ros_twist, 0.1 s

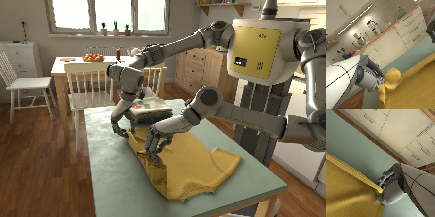R 704 -140 26, -36 10 -93, 90 -24 -38, 18, tips 16 35 134, 25 69 136, 7 69 136, -11 66 131. L 751 125 93, 24 -6 -97, -93 25 -25, 0, tips 20 -55 130, 26 -65 137, 6 -56 134, -11 -54 131. Camera 1066 560 489, -56 -72 -41, -80 59 5

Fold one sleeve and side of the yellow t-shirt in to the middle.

right_twist: {linear: {x: -0.002, y: -0.005, z: -0.002}, angular: {x: 0.01, y: -0.13, z: -0.01}}
right_gripper: {position: 0.010}
right_thumb: {thumb_x: 0.006, thumb_y: 0.021, thumb_z: 0.001}
right_index: {index_x: 0.000, index_y: -0.016, index_z: 0.007}
right_middle: {middle_x: 0.000, middle_y: -0.024, middle_z: 0.007}
right_ring: {ring_x: 0.000, ring_y: -0.016, ring_z: 0.000}
left_twist: {linear: {x: 0.000, y: 0.000, z: 0.000}, angular: {x: 0.00, y: 0.00, z: 0.00}}
left_gripper: {position: 0.000}
left_thumb: {thumb_x: 0.000, thumb_y: 0.000, thumb_z: 0.000}
left_index: {index_x: 0.000, index_y: 0.000, index_z: 0.000}
left_middle: {middle_x: 0.000, middle_y: 0.000, middle_z: 0.000}
left_ring: {ring_x: 0.000, ring_y: 0.000, ring_z: 0.000}
